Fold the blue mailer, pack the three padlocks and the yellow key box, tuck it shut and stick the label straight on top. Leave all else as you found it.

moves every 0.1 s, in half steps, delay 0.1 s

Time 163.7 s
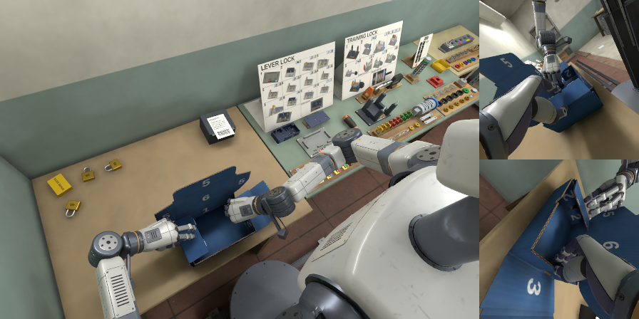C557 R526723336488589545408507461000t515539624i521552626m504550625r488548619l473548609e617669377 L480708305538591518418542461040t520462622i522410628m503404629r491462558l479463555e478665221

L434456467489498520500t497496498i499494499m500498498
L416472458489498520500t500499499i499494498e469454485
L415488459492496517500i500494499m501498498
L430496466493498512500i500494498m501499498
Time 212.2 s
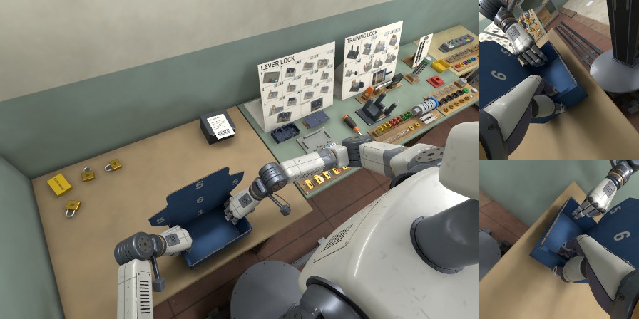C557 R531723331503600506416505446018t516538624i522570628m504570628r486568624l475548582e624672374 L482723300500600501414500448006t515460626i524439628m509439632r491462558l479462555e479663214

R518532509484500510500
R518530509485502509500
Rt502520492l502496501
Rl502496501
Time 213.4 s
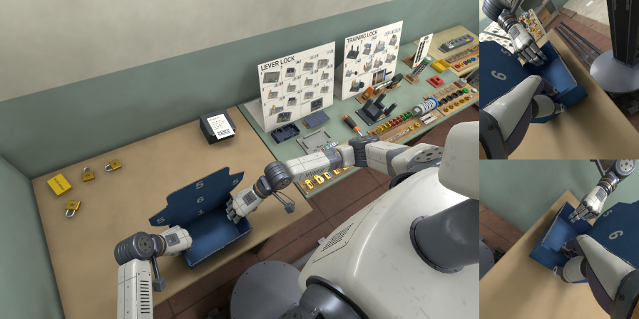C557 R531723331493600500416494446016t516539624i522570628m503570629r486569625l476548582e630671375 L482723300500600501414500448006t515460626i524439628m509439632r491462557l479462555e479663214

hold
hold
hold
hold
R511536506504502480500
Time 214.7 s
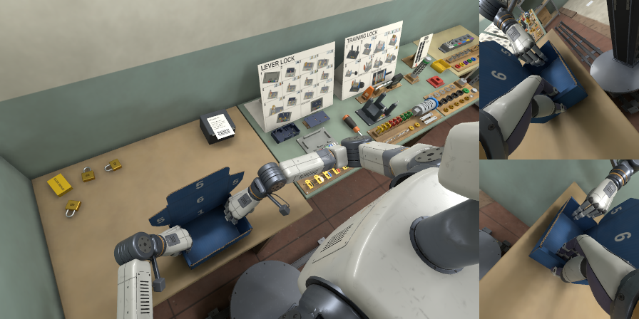C557 R530723331503600506416506446017t516536625i521568628m503568628r487565623l476548583e623672374 L482723300500600501414500448006t515460626i524439628m509439632r491462558l479462555e480663214

Rt500522492 Li500502500
Ri500489498l500502504
Rt500522492l501498502
Rl502495501 Lt502492498
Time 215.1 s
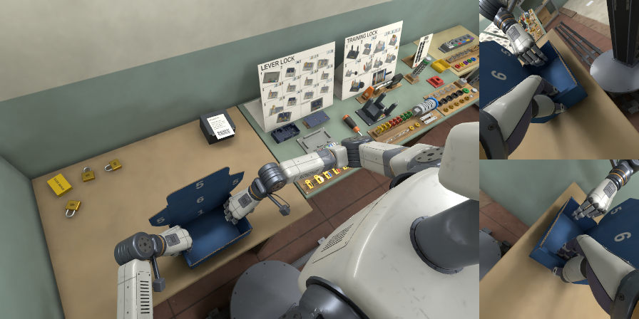C557 R530723331503600506416505446017t516535625i522567628m503567628r486565623l476549584e624672374 L482723300500600501414500448006t515459626i524438628m509439632r491462558l479462555e480663214

Rt499523492 Lm500503500
Lt503492498
hold
hold
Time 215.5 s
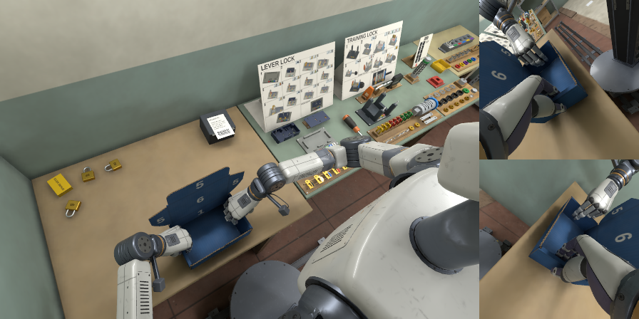C557 R530723331504600506416506446017t515534626i522566628m503566627r487564623l476547584e623672374 L482723300500600501414500448006t516459626i525438628m509438633r491462558l479462555e479663214

R523536513490504502500
R526532513483504512500
R524532514484504510500
Rt502524492m501491497r501491497l500501503 Lt501492498
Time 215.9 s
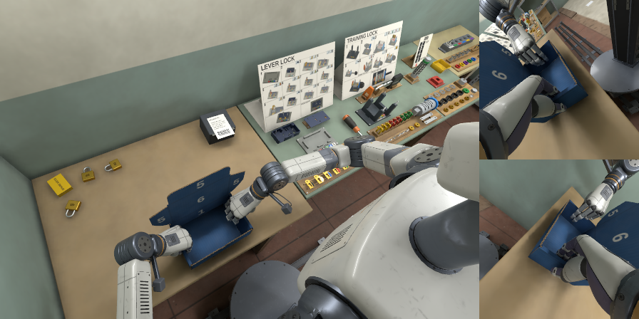C557 R531723331496600501417497445017t515534626i522566628m503565627r487563623l477547582e628671375 L483723301500600501414500449006t516458626i525437629m509438634r491462558l479462555e480663214

Ri499490498
Rt501524492r501490497
R514532508
Rt500524492m501489497r502491497l498506505
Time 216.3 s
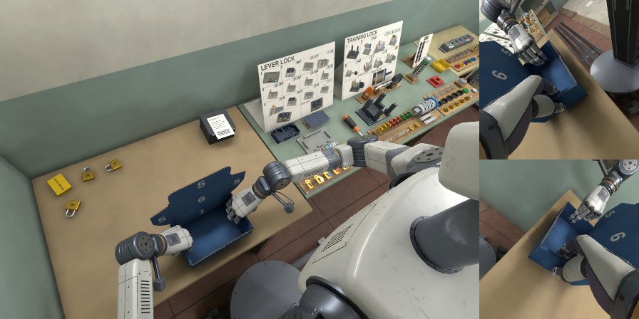C557 R531723331495600501417496445017t516534626i522566628m503566628r486564623l477548582e629671375 L483723301500600501414500449006t516458626i525437629m509437634r491462558l479462555e480663214

Ri499489497r502490497 Lt501492498
Rt499524491l498503504
Rl499499503
Rl501495501
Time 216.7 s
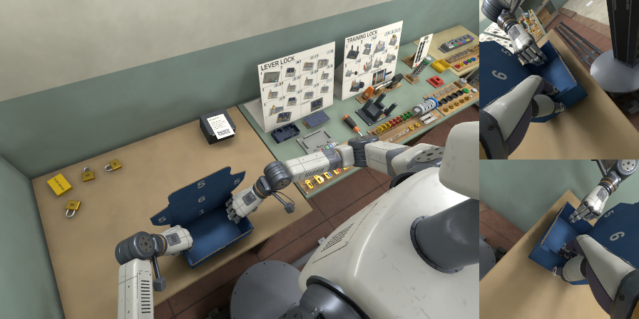C557 R531723331494600500416495446016t515535626i521566628m504566628r487564624l476551583e629671375 L483723301500600501414500449006t515458626i525437629m509437634r491462558l479462555e480663214

hold
hold
hold
hold
hold
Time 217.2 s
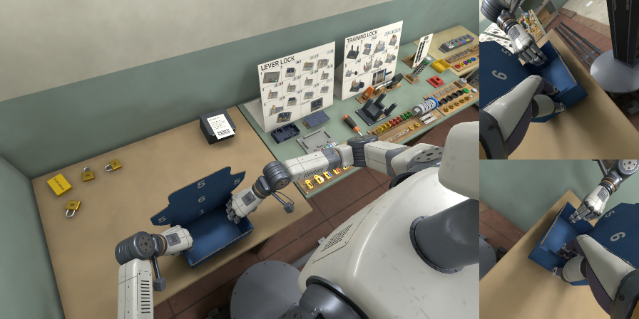C557 R531723331495600500417496445016t515534626i521566628m504565628r487563624l477548583e629671375 L483723301500600501414500449006t515458626i525437629m509437634r491462558l479462555e480663214

R512536507503504484500
R511540506510504475500
R511540506509504476500
R512540507503504484500t502524491l500503504
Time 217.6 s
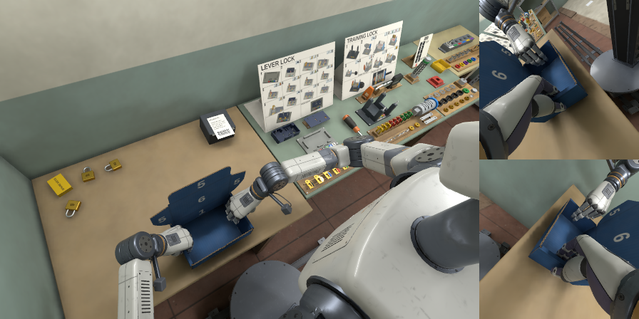C557 R531724331503600506416506446017t515533626i521565627m504565627r487563623l477545583e624672374 L483723301500600501414500449006t515458626i525437629m509437634r491462558l479462555e480663214

Rl500505505
Rl499506505
Rl498506505
Rt501525491i500489497r501492498l499506505
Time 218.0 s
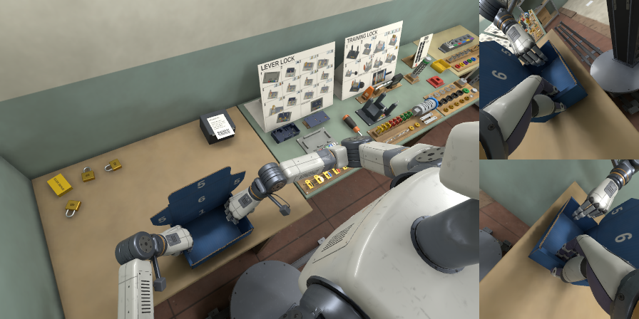C557 R531724331503600506416506446017t516533626i521565627m504565627r487562623l476550586e623672374 L483723301500600501414500448006t515458626i525437629m509437634r491462558l479462555e480663214

Rt500526491i499488497m500489497l499504504
R515538510l501498502
Rt499526491l501496501
Rl501497501
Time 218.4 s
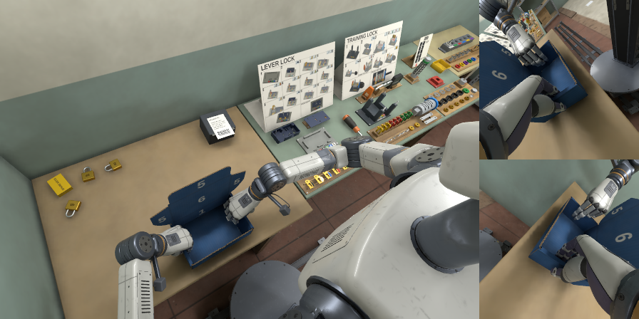C557 R531724331504600505416506446017t515532626i521564627m503564627r487562623l476552589e623672374 L483723301500600501414500449006t515458626i525437629m509437634r491462558l479462555e480663214

Ri500489497l502495501
hold
hold
Rt502527491l501498502
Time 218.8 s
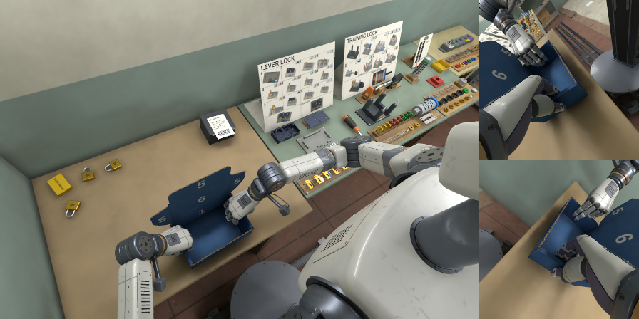C557 R530724331504600506417507445017t515532626i522564627m503563627r487561623l476550590e623672374 L483723301500600501414500449006t516458626i525437629m509437634r491462558l479462555e480663214

Rr501493498l501497502
Rt501527491
Rl500496501
Rt500527491l500496501
R518536512t499527491
R523526516494504498500
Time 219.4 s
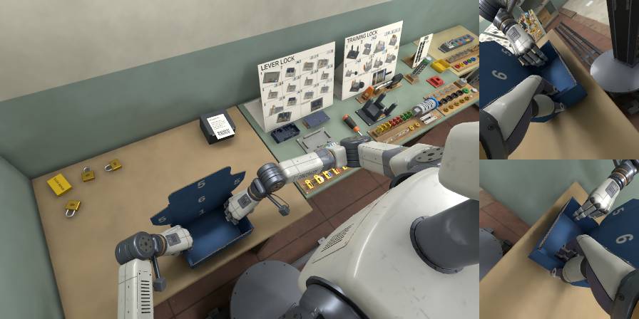C557 R530724331504600507417507445017t516531626i522563627m503563627r487560623l476551594e622672374 L483723301500600501414500449006t516458626i525437629m509437634r491462558l479462555e480663214

R526514519489504504500
R528508520483504515500
R525504517480506522500 Li499504499m499507498
R517504514483506517500t502526491l499500502 Lt502495499i499506499
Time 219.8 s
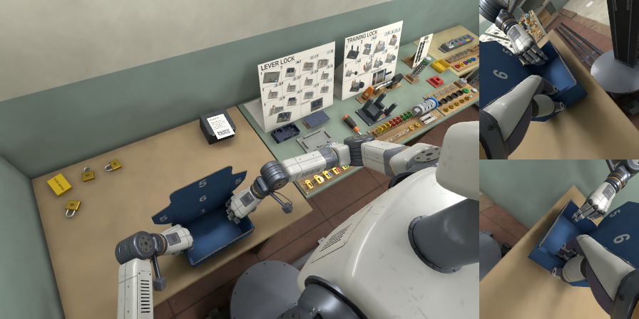C557 R532723332497600500417497444016t516532626i522564627m503563628r487561623l476554596e630670375 L483723301500600502414501449006t516455625i525434629m510434634r491462558l479462555e480663214

Rt501526491l500497502
Rl501495501 Lm499510497
R507506508t500525492i499489497m500490497r501492497l501495501 Lm499507498
Rl502495501 Lt501496499i499506499
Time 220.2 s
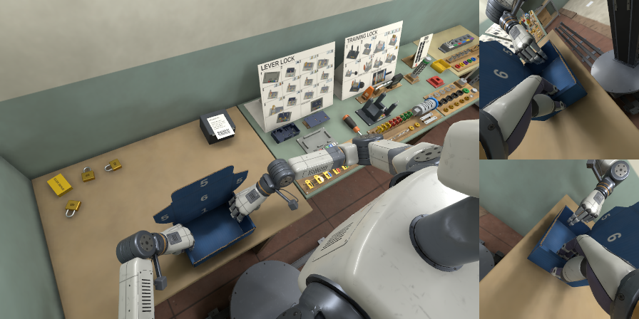C557 R533723332490599496417490445015t516533626i522564627m503563628r488561623l477556600e633670375 L483722301500600502414501449006t517454625i525433629m510434634r491462558l479462555e480663214

Rt500525491i499487496m501487494r501487495l500509502
Rl500510503
Rl501511502
Rl501511501
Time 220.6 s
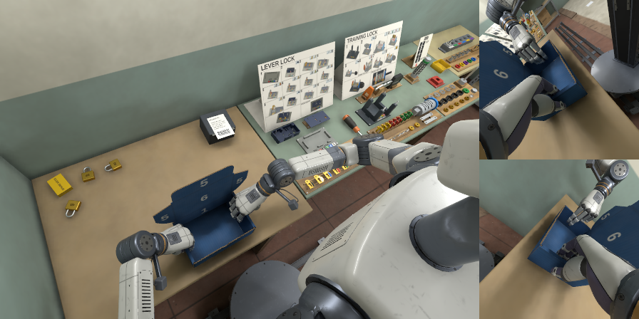C557 R533723332490599495417489446015t515534626i522564627m503563628r487562623l477564603e633670375 L483722301500600502414501449006t517454625i525433629m510433634r491462558l479462555e480663214

Rt500525491m501487495l501511501
hold
hold
Rl503505501
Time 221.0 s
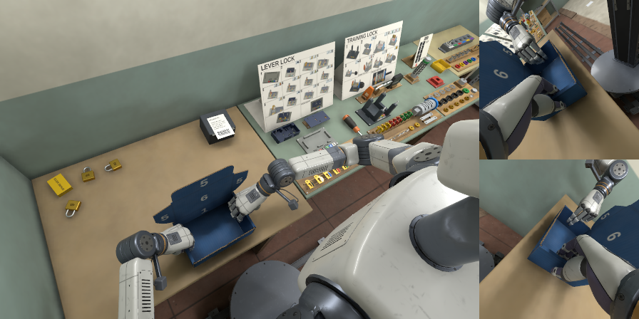C557 R533723332490599495417489446015t515534626i522564627m503563628r488562623l475573605e634670375 L483722301500600502414501449006t517454625i525433629m510433634r491462558l479462555e480663214

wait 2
Rt499500500i500508500m500508500r500508500l501496502
Ri500507500m500506499r501507499l501497502
Ri499507500m500506499r502506499l501498501
Rt500499500i499509500m500507499r502508499l501503501
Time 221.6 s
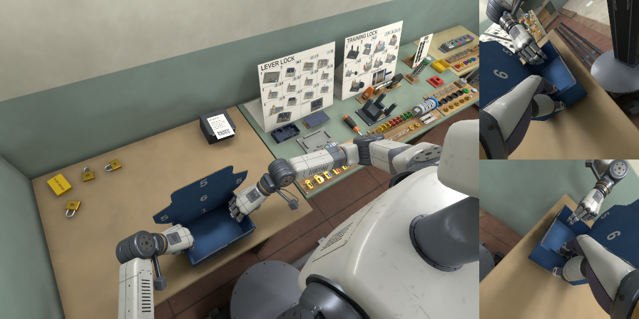C557 R534723333491599495416490446022t514534626i522572627m503571627r489570623l476573608e634670375 L483723301500600502414501449006t517454625i525433629m509434634r491462558l479462555e480663214

Ri500510500m500509500r501510500
Ri501505500m500509501r499511501l500503501 Lt500494498
Ri501497500m499504502r496506502l500503501 Lt500493498
Ri501492501m499495502r498498501l500504500 Lt500492498
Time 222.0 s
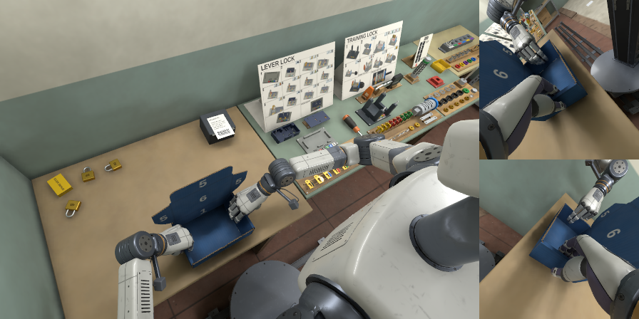C557 R534723333491599495416490447032t514534626i522580627m503581628r489581623l476577609e634670375 L483723301500600501414501449006t516455625i525434629m509434634r491462558l479462554e480663214

Ri501493501r499493500l499504500
Ri501492500m500494499r501493500l499504500
Ri500488499m501495498 Lt501492497
Ri499487498m501494497l500503500
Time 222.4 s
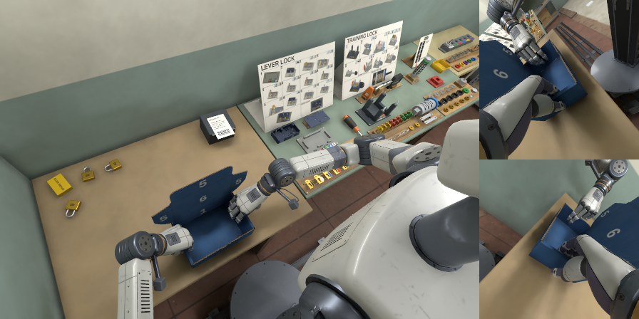C557 R534723333491599495416490447026t515534626i523574628m502575629r488575624l474582609e634670375 L483723301500600501414501449006t516454625i525434629m509434634r491462558l479462554e480663214

Rm501494498l500503500
R498504499501500496500i498492498m501495498l500503500
R494506495505502491500i498494498m500496500l500504500
R491510495506504489500i497496498m500498501l500504499
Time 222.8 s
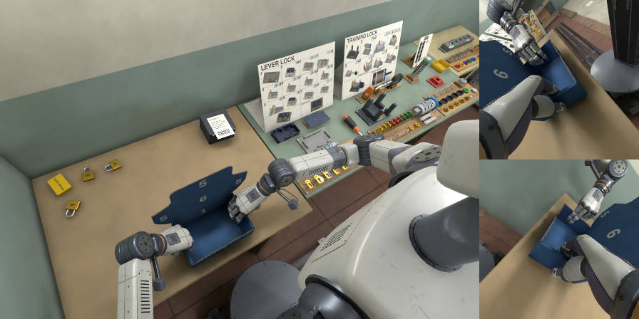C557 R533723332492600495416491447023t514534626i522571627m503572627r488574624l474586610e632670375 L483723301500600502414501449006t517455625i525434629m509434634r491462558l479462554e480663214

R493516497506502489500i498498499m499500502l499506498
R496520499506500492500i500502500m499504502l499507498
R497520500505500494500i502503501m499506502l500503499
R497516500504500495500i504501501m499507501l500501500
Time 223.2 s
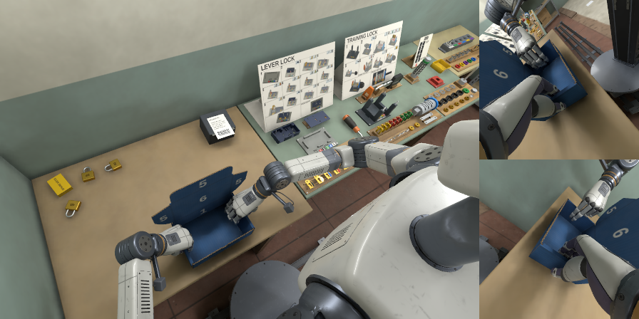C557 R532726332498600499415498448025t514533626i520572627m502574629r488574624l472593608e629672374 L483723301500600502414501449006t517455625i525434629m509434634r491462558l479462554e480663214

R498510499i504498501m500505500l500501500
Ri504496501m501499499
Ri501496501m501496499
R500502500i498495500l500501500
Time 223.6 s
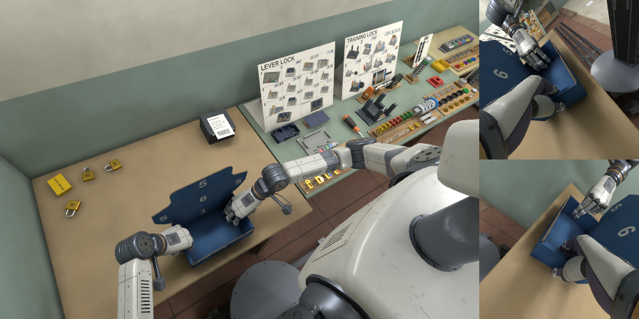C557 R532727332499600500415500448027t514533626i526574629m503577629r488574624l472594607e628672373 L483723301500600502414501449006t517455625i525434629m509434634r491462558l479462554e480663214

Ri496502499m501498498r500494498
Ri497486498m501489498r499487497
Ri498486498m501487496r499487497
Ri499486498m500487496r499487496
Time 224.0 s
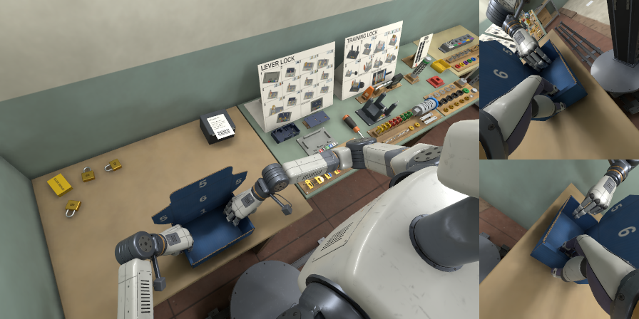C557 R532727331499600500415499448024t514532626i523571628m503572628r487570623l472595607e628673373 L483723301500600502414501449006t517455625i525434629m509434634r491462558l479462554e480663214

Ri499486497m500487495r499487496
Ri499486497m500487495r500487495
Ri499487497m501488495r501488495
Rt500504499i499487496m502488494
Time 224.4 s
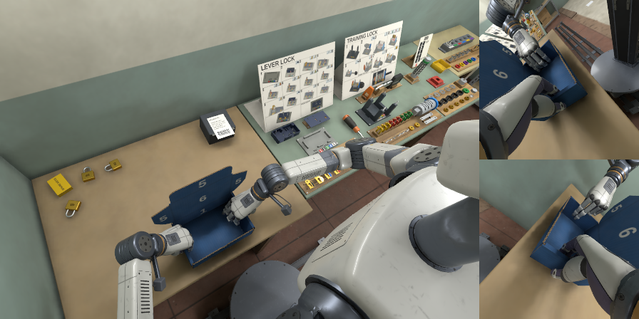C557 R532727331499600500415499447018t514530626i522563627m503563625r485561621l471594607e628673373 L483723301500600502414501449006t517454625i525434629m509434634r491462558l479462554e480663214

hold
hold
hold
hold
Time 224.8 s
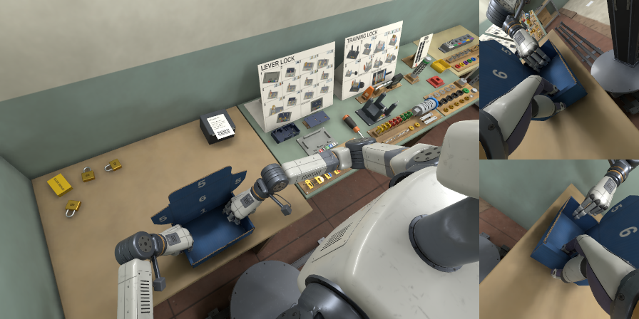C557 R532728331499600500415500447013t514531626i522558626m505558622r485558619l470595607e628672373 L483723301500600502414501449006t517454625i525434629m509434634r491462557l479462554e480663214

hold
Rt502512497i499494498m500490496r503491497
Rt505529489i499487495m500488493r504489494
hold
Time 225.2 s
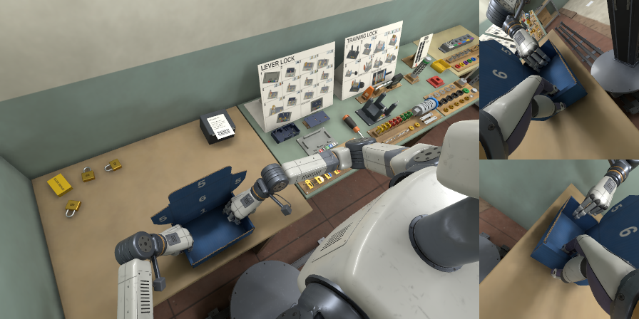C557 R532728331500600500415500447006t515534625i521555625m505555621r488555618l471595607e628672373 L483723301500600502414501449006t517455625i525434629m509434634r491462557l479462554e480663214

hold
Rt503523491m500492495
Rr500492496
hold
R499500502500502500500
hold
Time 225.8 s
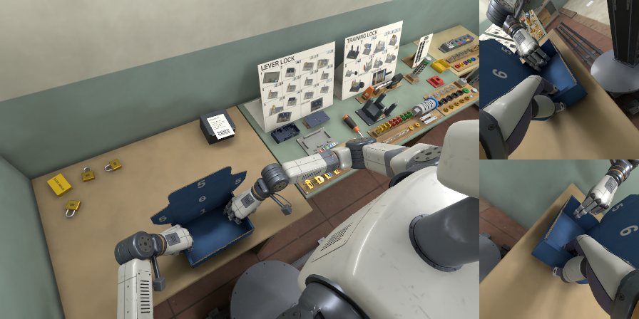C557 R532728331500600500415501447004t515536625i522555625m504555621r488554617l472595607e628672373 L483723301500600502414501449006t517455625i525434629m509434634r491462557l479462554e480663214

hold
R495504506505500491500
R491508508511498483500
R488510508515498479500
R491510505515498479500
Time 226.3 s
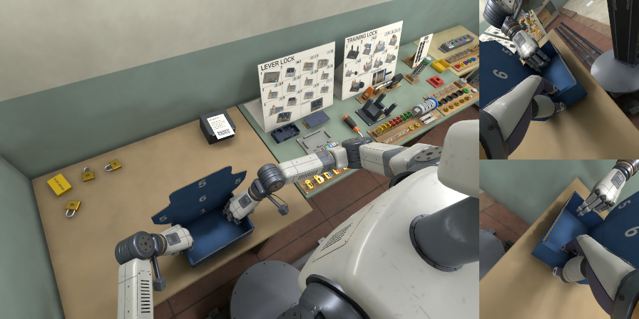C557 R531729332509599506416511446004t515535625i522554624m504554620r488553617l472595607e622673373 L483723301500600501414501449006t517455625i525434629m509434634r491462557l479462554e480663214

R496508505511500483500
R498508506i499492497m501494496r500495497
hold
R501508506t502525490m500495497
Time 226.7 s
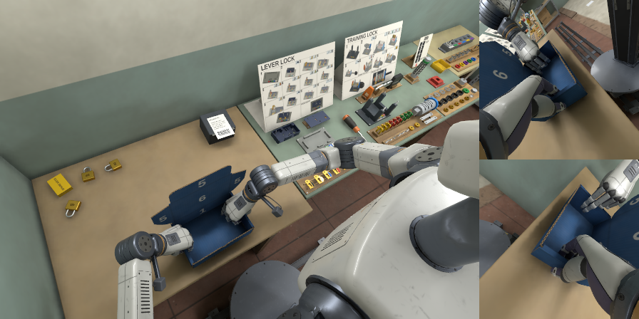C557 R531729332516598510418518446004t516534625i522553624m504553619r488552616l472595607e617673373 L483723301500600502414501448006t517455625i525434629m509434634r491462557l479462554e480663214

Rr501496498
Rt497501499i500506500m500507499r500508502l500498501
Rt496501499r501509502
Ri499506500m502507499r501511504
Rt497501500i498506500m501509502r501511503
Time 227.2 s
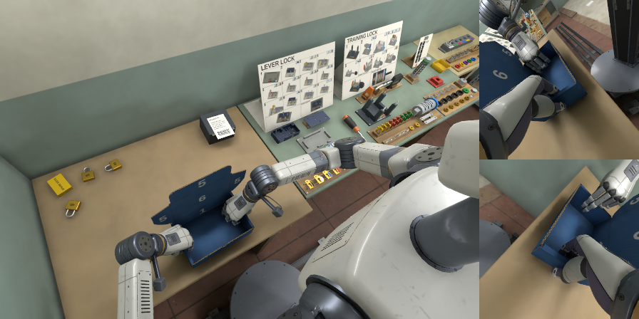C557 R531729332516598510418519447008t513534625i522556622m504559618r489559618l472593608e618673373 L483723301500600502414501448006t517455625i525434629m509434634r491462557l479462554e480663214

Rt499501500i498507500m500510502r500511502
Rt502501500i498509501m500510502r499509501
Rt503500500i499513503m500510501r499510501
Ri502513503m499511502r499511502
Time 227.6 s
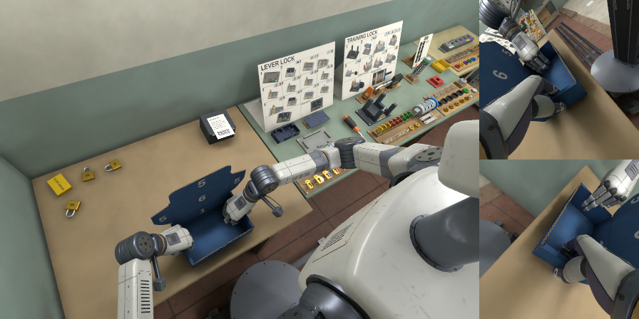C557 R532729333516598510418519447016t514535625i519560621m505571620r489569620l472593608e618673373 L483723301500600501414500448006t517455625i525434629m509434634r491462557l479462554e480663214

Ri504513503m499512502r499512502
Ri504513503m498513502r499513502
Ri505512502m499513502r499513501
Ri505513502m499513502r499513501
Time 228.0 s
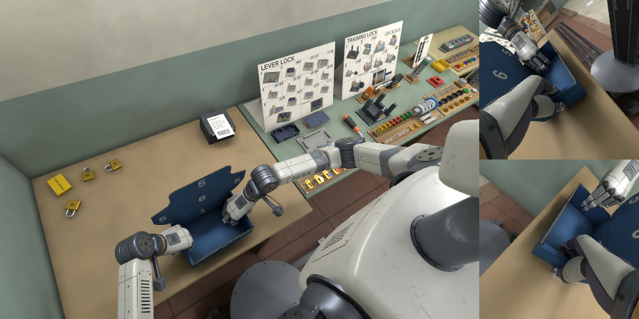C557 R532729333515598511417519447023t515534625i523566622m504579621r488577621l472593608e618672373 L483723301500600501414500448006t517455625i525434629m509434634r491462557l479462554e480663214

Ri503513502m500513501r500512500
R498510499i499513501m501513501r501511499
R506502502496500505500i497514501m501513501r501510499
R515492507492500509500i497514501m502513500r501509498
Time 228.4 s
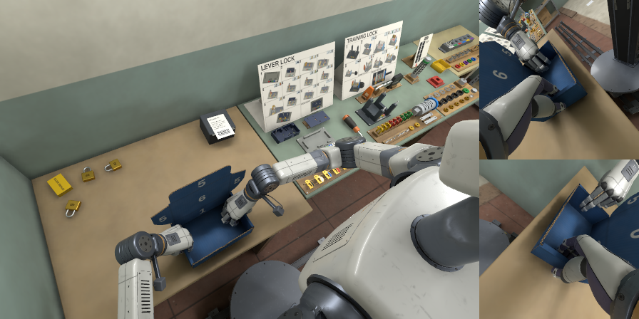C557 R532728333515598510417518447031t515534625i524573623m504587621r488588620l472593608e619672374 L483723301500600501414500448006t517455625i525434629m509434634r491462557l479462554e480663214

R521478512490500512500i496513500m502512499r500506498
R520460514489500514500i498514499m500501499r499501499
R514440511492500514500i500507500m499494502r499498501
R508426506494500511500i501501501m499494503r499497502
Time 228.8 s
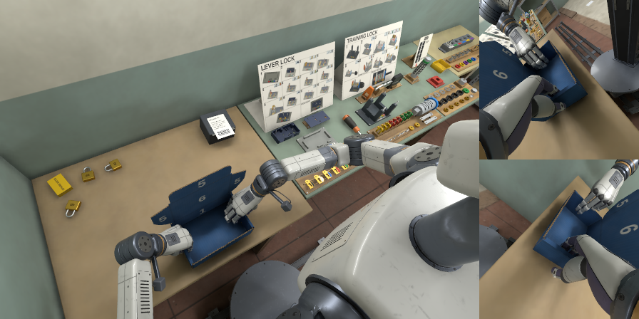C557 R536721335504600503416505446045t515534625i520592623m505596621r488594619l472593608e629669377 L483723301500600501414500448006t517455625i525434629m509434634r491462557l479462554e480663213

R503428503494500508500i501498502m499494504r500498502
R502442501496500505500
R502468501497500503500i500500501r500499501
hold
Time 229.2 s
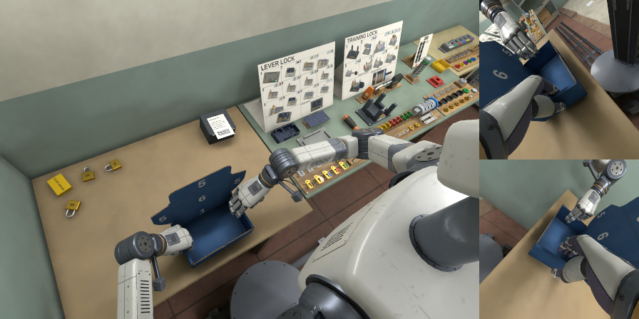C557 R536710336500600501416500446042t515534625i521591625m504591625r488592621l472593608e631666380 L483723301500600501414501448006t517455625i525434629m509434634r491462557l479462554e480663214

R499500502
hold
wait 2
Rt502513497i500504500m500508500r500492500l499499500
Rr499488500l496495502
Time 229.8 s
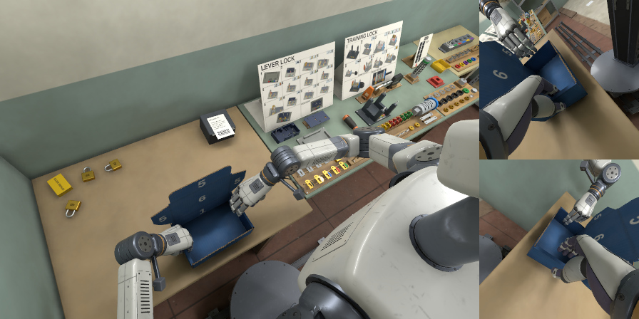C557 R536709336500600500416500446041t515535625i521591625m504591625r488591621l472593608e632665380 L483723301500600501414501448006t517455625i525434629m509434634r491462557l479462554e480663214

Ri500504500r496491501l498487503
Ri500503500r498487498l498487503
Ri500503500r500487498l499487502
Ri500503500r501487497l500487501
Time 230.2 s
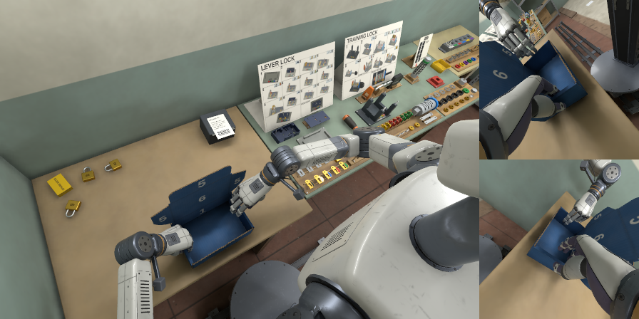C557 R536709336500600500416500446036t517547622i521596625m504598625r485575621l469580611e632665380 L483723301500600501414501448006t517455625i525434629m509434634r491462557l479462554e480663214

Rr501488496l502488500
Rr502488496l503488499
Rr502489495l504489499
Rr502489494l504489498
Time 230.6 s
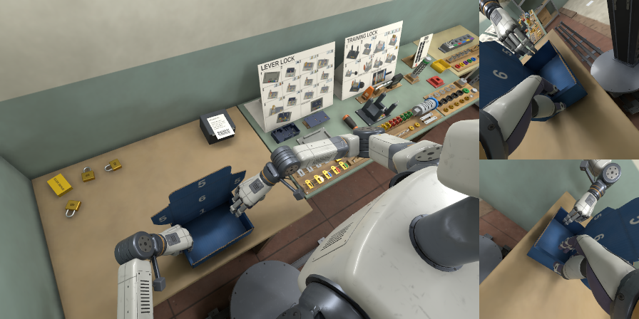C557 R536709336500600500416500446036t517547622i521599625m504598625r487557615l471562611e632665380 L483723301500600501414501448006t517455625i525434629m509434634r491462557l479462554e480663214

Rr501489494l504489497
Rr501490493l504490497
Rr501491493l504490496
R498508499r501491492l504490495
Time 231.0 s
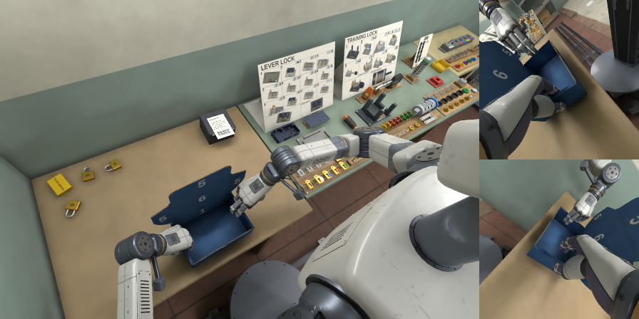C557 R536709336500600500416500446036t517547622i521599625m504598625r489545608l476550608e632665380 L483723301500600501414501448006t517455625i525434629m509434634r491462557l479462554e480663214

R498520499r501492492l504491495
R498534496r501492492l504491494
R498546496r501493491l504491494
R495546493r501494491l504493494
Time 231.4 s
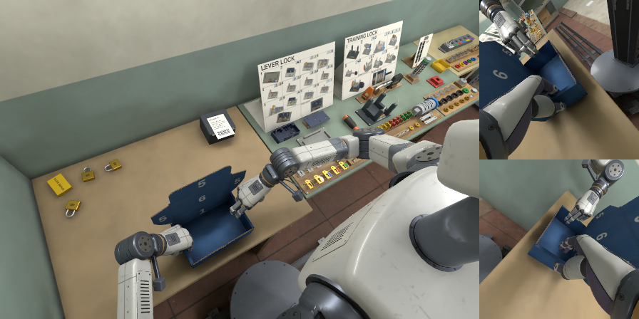C557 R536715335500600500416500446036t517547622i521599625m504598625r490533596l480536600e632667378 L483723301500600501414501448006t517455625i525434629m509434634r491462557l479462554e480663214

R489540494r501494491l503495495
R488526493r501495491l503497496
Rr501495490l503498497
Rr501496490l502499497
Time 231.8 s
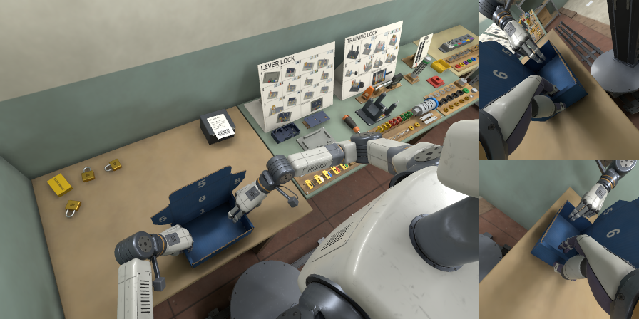C557 R535721334500600500416500446037t517547622i521599625m504598625r491528586l482531595e631669376 L483723301500600501414501448006t517455625i525434629m509434634r491462557l479462554e480663214

Rr500498492l502500497
Rr500499494l502500497
Ri500496500m500493500r500500495l502500497
Ri500486502m500487500r500501495l502499497
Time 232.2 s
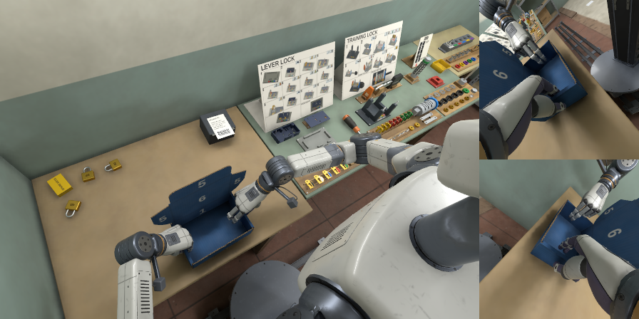C557 R535721334500600500416500446036t517547622i521599625m504598625r492525576l482529591e631669376 L483723301500600501414501448006t517455625i525434629m509434634r491462557l479462554e480663214

Ri501486502m499492502l502500497
Ri502489502m499494503r500501496l502500497
Ri501489501m499494503r500502496l502500497
Ri500488500m500492501l502500496
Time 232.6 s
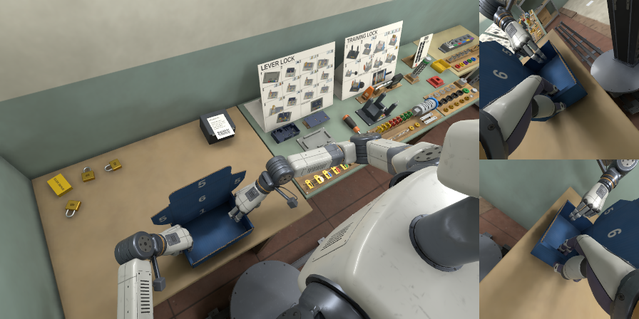C557 R535721334500600500416500446022t517547622i523582628m503586628r492527571l482527586e631669376 L483723301500600501414501448006t517455625i525434629m509434634r491462557l479462554e480663214

Ri499488499m500490500r499502497l502500496
Ri499488499m500490500r499502497l502500496
Ri499490499m500490500r499502497l502500496
Ri499491499m501490499r500502497l502500496
